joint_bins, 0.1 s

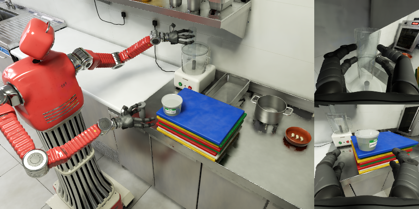R joints 68 13 -88 99 11 -18 146, 477 252 214, 32 93 -18, 94 -33 1, 122, tips 19 -70 146, 18 69 147, -18 69 147, -18 -69 147. L joints -23 54 65 99 -144 39 -73, 367 862 388, 74 67 -5, 67 -74 0, 46, tips 18 31 146, 18 -30 146, -18 -31 146, -18 31 146. Torso joints 519. Camera 1183 -477 1117, -50 59 -64, 78 62 -4

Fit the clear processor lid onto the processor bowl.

128 128 128 128 128 128 128 247 128 128 128 128 128 128 128 128 128 128 128 128 128 127 128 128 128 127 128 62 128 128 128 128 128 128 128 128 128 128 128 128 128
